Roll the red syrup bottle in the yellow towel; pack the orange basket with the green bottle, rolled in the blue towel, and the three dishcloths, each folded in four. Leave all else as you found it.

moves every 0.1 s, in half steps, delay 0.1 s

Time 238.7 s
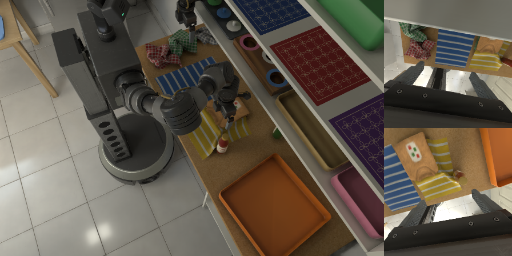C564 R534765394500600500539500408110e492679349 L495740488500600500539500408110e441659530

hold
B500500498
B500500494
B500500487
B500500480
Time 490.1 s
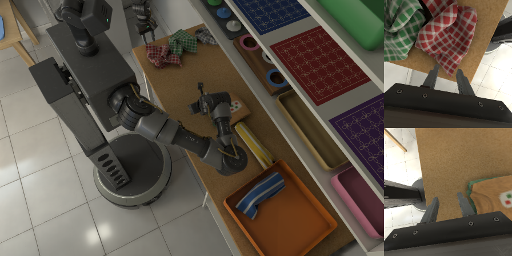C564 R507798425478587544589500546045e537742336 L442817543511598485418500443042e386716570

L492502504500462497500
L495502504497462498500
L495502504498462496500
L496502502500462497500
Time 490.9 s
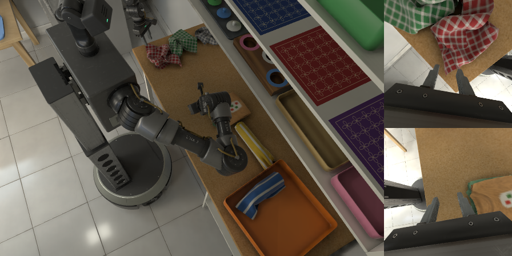C564 R507798425478587544589500546045e537742336 L440817545521597492459502409042e377718571

L498506503498462496500
L498506503498462496500
L498506503500462497500
L499508502500462497500
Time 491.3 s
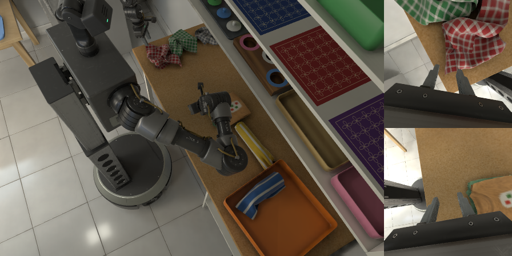C564 R507798425478587544589499546045e537742336 L440819545525597498487501401042e375720570

L499510502500464497500
L499520502498472499500
L499532502498482499500
L500544500
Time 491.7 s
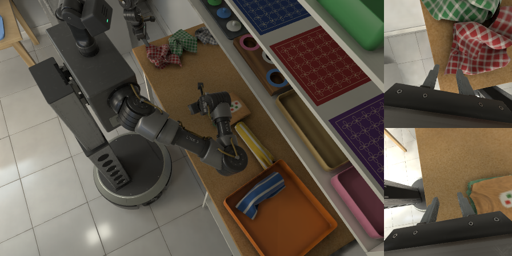C564 R507798425478587544589500546045e537742336 L440821546526597502508500400042e375722570

L500546500500496500500
L500532500
hold
hold
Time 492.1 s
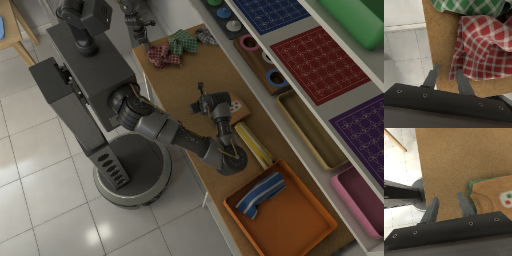C564 R507798425478587544589500546045e537742336 L440830546526597503512500401042e377727570

hold
hold
L500502500
hold
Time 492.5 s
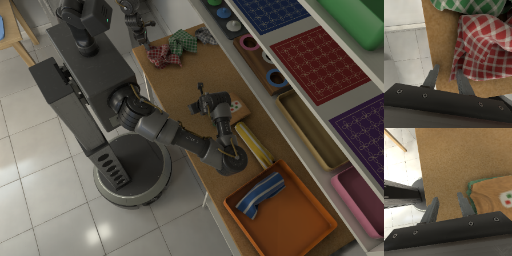C564 R507798425478587544589499546045e537742336 L440829546526597503512500401042e377727570

L500504500
L501504498500500500493
L501502498
L502502497500500500486
L500502497
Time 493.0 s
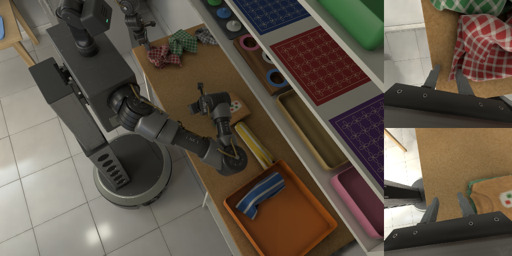C564 R507798425478587544589499546045e537742336 L440830545526597503512500401028e377727570

L501502496500500500493
L501502496
L501502496501500498493
hold
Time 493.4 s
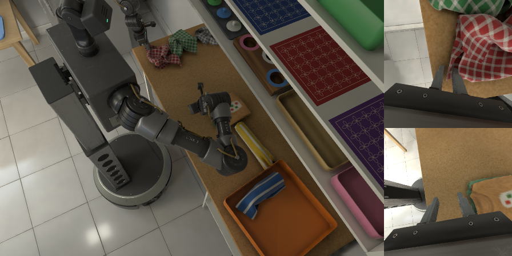C564 R507798425478587544589499546045e537742336 L440830545526597503512500401014e377728570

L499502494500500500487
L500504493
L500504493
hold
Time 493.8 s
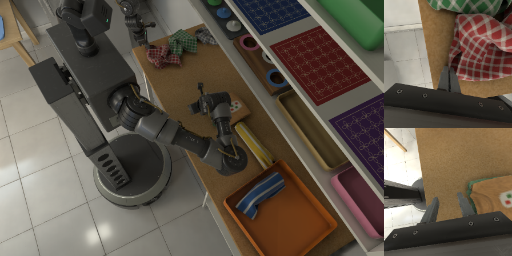C564 R507798425478587544589499546045e537742336 L440830544526596503512500401002e378728570

hold
hold
R500500500502500501500 L501492496500502500500
R500498503503500502500 L505480494500504500500
R499498504505500504500 L512464491500506500500
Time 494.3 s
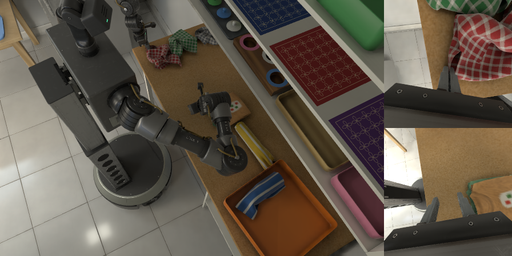C564 R507798425478587545589500546045e537742336 L440829543526596503512500401002e378728570

R498498506505500504500 L514452488498508499500
R498500503508500503500 L519440484498508499500
R496500505508500503503 L520436483498510499500
R496500505509500504500 L524432481498514499500e520458500
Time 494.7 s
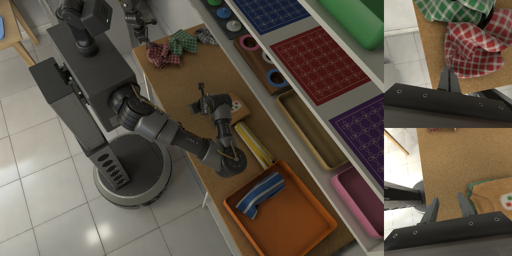C564 R507797426476585548589500546045e536743334 L443820541527596501507499400002e378723570

R498498506509500504500 L524434478501518498500e520458503
R498498506509500504500 L527436478501520498500e523460502
R498498506509500504500 L525436476498522499500e520462500
R498498506508500503500 L528434476498524499500e521458498
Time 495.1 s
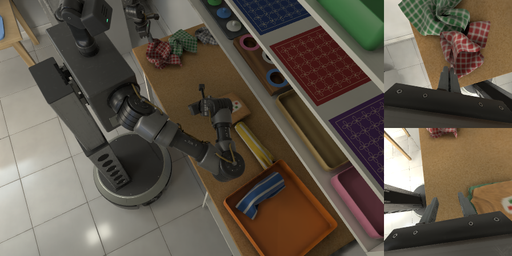C564 R506797427473581553589500546048e534744331 L448807537528596498496500400002e382715571

R498500506506500505503 L526436475500524497500e520458497
R497498508508500506500 L529436472500524497500e524458495
R498500506509500504500 L528438473498524499500e521464496
R498498506509500504500 L530438473498524499500e525464494
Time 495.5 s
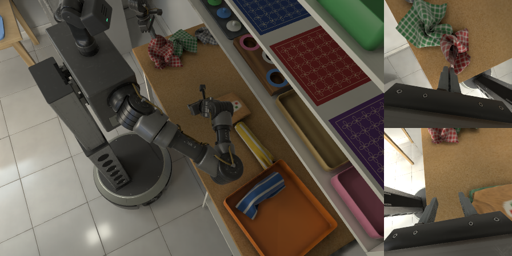C564 R506797429470577557589501546051e532745328 L453794532529595493480499402002e386707570

R498498506508500503500 L530440473500524497500
R496500505508500503500 L529440472500524497500
R498498506509500504503 L529440472500524497500
R496500505508500506500 L532438471498526499500
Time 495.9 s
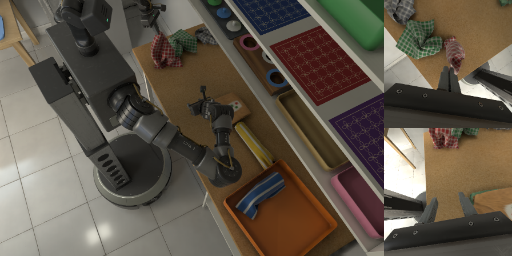C564 R506797430469573561589500546051e531746326 L459781526529595488464499407002e391699569

R498498506509500504504 L533440470498526499500
R498498506509500504500 L533440470498526499500
R498498506508500503500 L532442467500526497500e530458483
R498498506508500503500 L531446466500526497500
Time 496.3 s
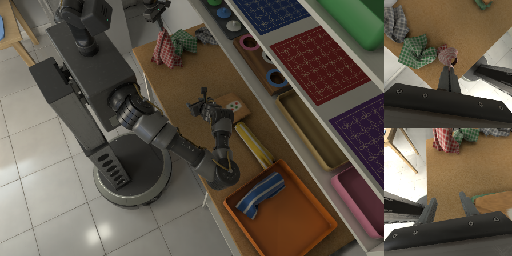C564 R505797431466568565589500546055e529747324 L465769520527595482448499415002e397692566

R496498505509500504500 L530452463500524497500
R496498505508500506503 L530458460498524499500
R498498506509500504500 L532460454498524499500
R497500508509500504500 L532464451498524499500
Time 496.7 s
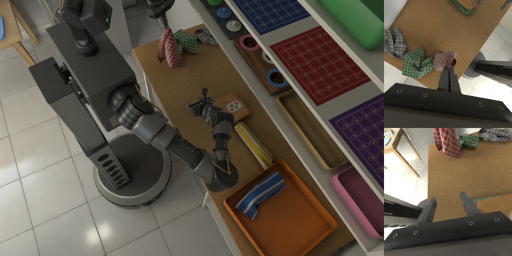C564 R505796432464563569589500546058e528748322 L472758512525594477432500427002e406684561

R498498506509502504500 L533466447497524498500
R498498506506500505500 L533470442497524498500e546476472
R498498506508500503500 L533474440497522498500
R498498506508500503503 L532478441497520498500
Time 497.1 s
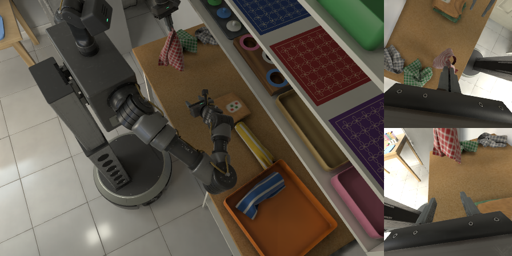C564 R504796434462557572589501546058e526749321 L479752501521593472421500439002e415679556

R498498503508500503500 L528482446497520498500
R498500503505500504500 L521488458498514499500
R498500503503500502500 L514492468498510499500
L508496483
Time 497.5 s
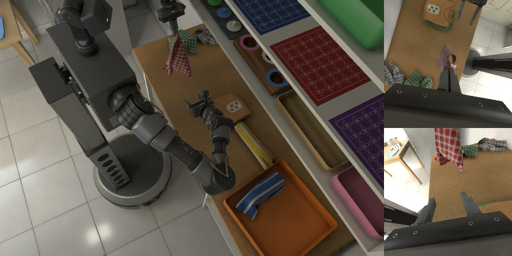C564 R504796434461553575589501546061e526750321 L484749491519593468414499448002e422678551

L502498494
hold
hold
hold
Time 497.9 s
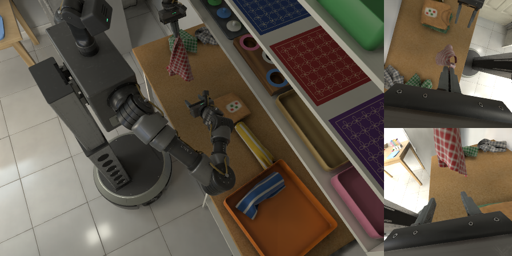C564 R504796435461553575589500546061e525750321 L485748489519593467414500450002e423678551

hold
hold
hold
hold
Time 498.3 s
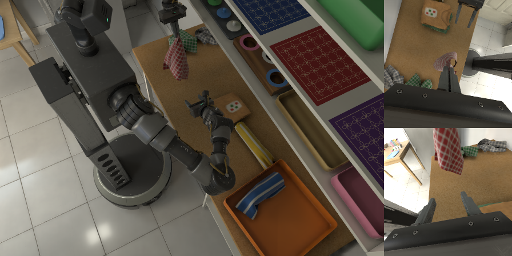C564 R504796434461553575589500546061e525750321 L485748489519593467414500449002e423678551

hold
hold
hold
hold
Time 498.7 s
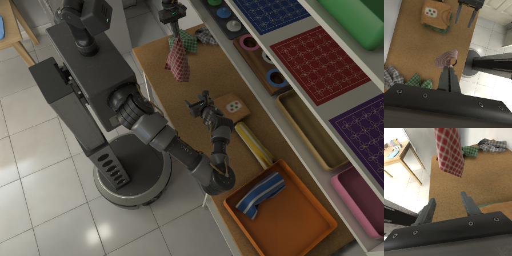C564 R504796435461553575589500546061e525750321 L485748489519593467414500449002e423678551

L500500500500502500500
hold
hold
hold
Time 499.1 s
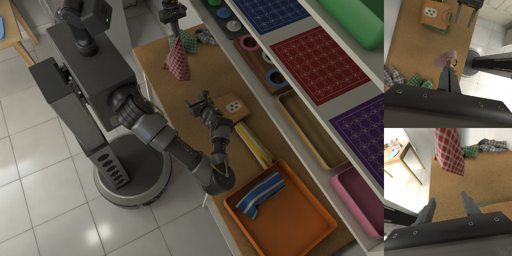C564 R504796435461553575589500546061e525750321 L485748489518593467413500450002e423678551

hold
hold
hold
hold
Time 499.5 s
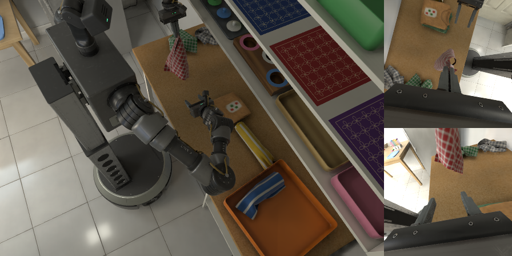C564 R504796435461553575589500546061e525750321 L485748489518593467413500450002e423678551

hold
hold
hold
hold
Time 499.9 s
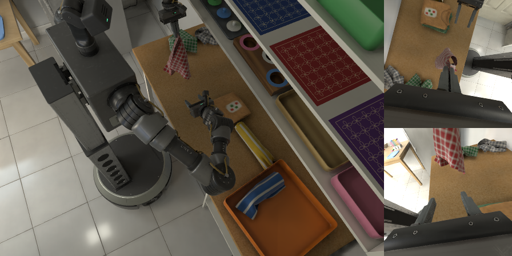C564 R504796435461553575589500546061e525750321 L485748489518593467413500450002e423678551

hold
hold
hold
hold
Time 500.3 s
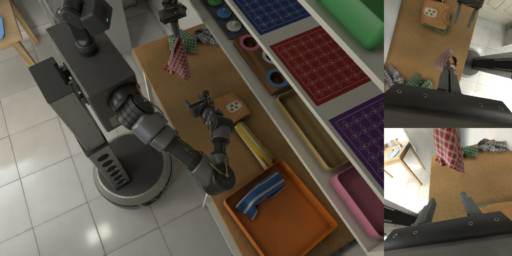C564 R504796435461553575589500546061e525750321 L485748489518593467413500450002e423678551

hold
hold
hold
hold
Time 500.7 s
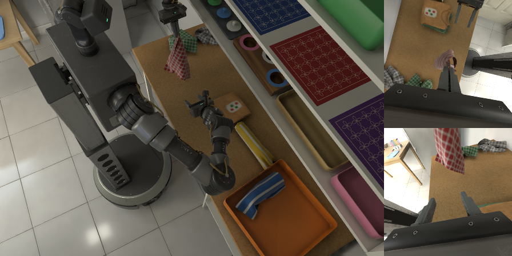C564 R504796435461553575589500546061e525750321 L485748489518593467413500450002e423678551

hold
hold
hold
hold
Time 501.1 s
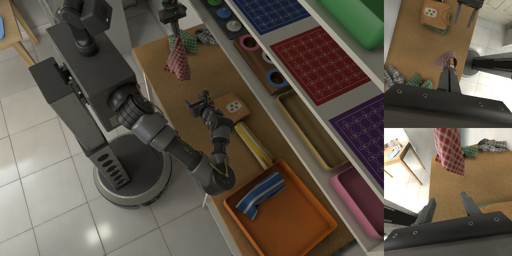C564 R504796435461553575589500546061e525750321 L485748489518593467413500450002e423678551

hold
hold
hold
hold
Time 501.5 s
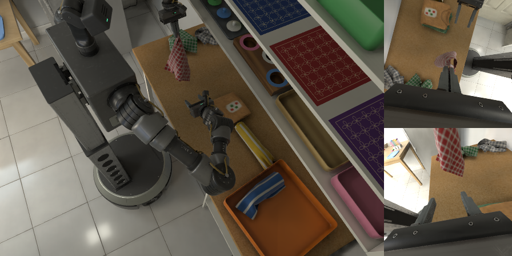C564 R504796435461553575589500546061e525750321 L485748489518593467413500450002e423678551

hold
hold
hold
hold
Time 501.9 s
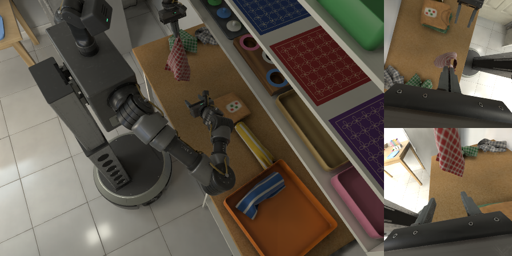C564 R504796435461553575589500546061e525750321 L485748489518593467413500450002e423678551

hold
hold
hold
hold
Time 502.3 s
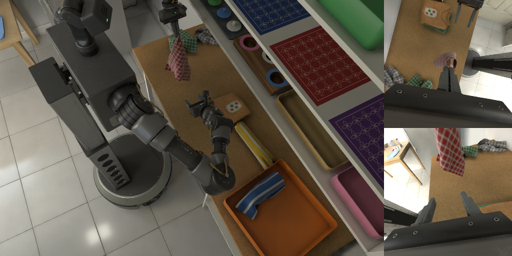C564 R504796435461553575589500546061e525750321 L485748489518593467413500450002e423678551

hold
hold
hold
hold
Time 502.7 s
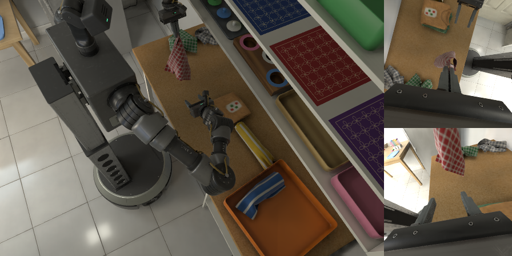C564 R504796435461553575589500546061e525750321 L485748489518593467413500450002e423678551

hold
hold
hold
hold
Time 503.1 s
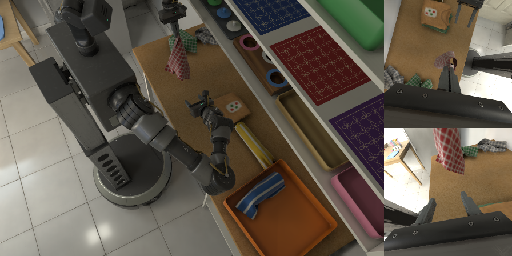C564 R504796435461553575589500546061e525750321 L485748489518593467413500450002e423678551

hold
hold
hold
hold
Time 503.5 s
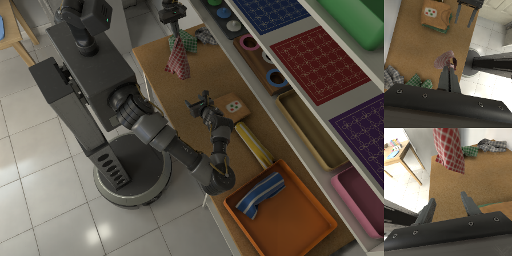C564 R504796435461553575589500546061e525750321 L485748489518593467413500450002e423678551

hold
hold
R498498503500502500500 L500498500501496498500
R495498506500506500500 L500496500501490498500
R491498508500508500500 L503494500500484500500
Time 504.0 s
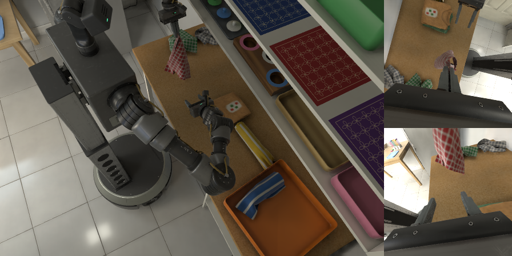C564 R503796435462553576589500545061e525750321 L485748489520593468415500447002e423677551

R489498512500510500497 L504494498500480500500
R488496516500512500500 L507494498502476501500
R487496518500514500500e501506508 L507492498502474501500
R484496518498514499500 L508492496500472500500
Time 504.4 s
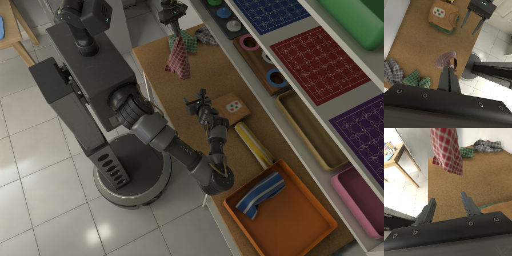C564 R501795438468553578593501537058e525752321 L486747489524593472424500434002e424676550

R485496516498514499500 L506494495501472498500e502486491
R484496518500514500500 L505496496501470498500e504486491
R485496516500514500497 L505496496500470500500
R485496516500514500500 L507496498500470500500
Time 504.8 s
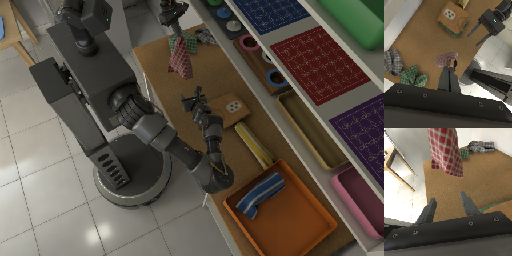C564 R498794441476554581596500528055e525755323 L487746488530593478439501421002e425674548

R487498518498514499500 L507500498500472500500
R486498519498514499500 L507500498500472500500
R484496518498514499500 L507500498500472500500
R485496516500514500500 L506502499500470500500
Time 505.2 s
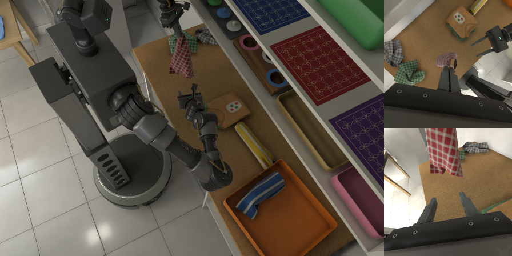C564 R496794445483555582598500520055e525758326 L489745488533593483454500411002e426673546

R485496516500514500497 L507502498501470498500
R485498516499514502500 L505502496500472500500e513484480
R485498516497514500500 L507502498500472500500
R485496516498514499500 L507504498500472500500
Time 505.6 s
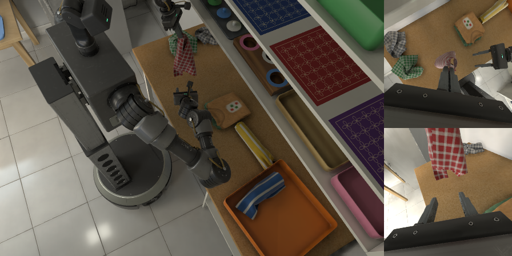C564 R493794448491555583600501510052e524763331 L490746487536593490473501404002e429671543

R485496516498514499500 L507506498500470500500
R488496516500514500500e500520530 L504506498500474500500
R486496515500512500500e510504530 L504506498501476498500
R486494515e535474534 L504504498501482498500
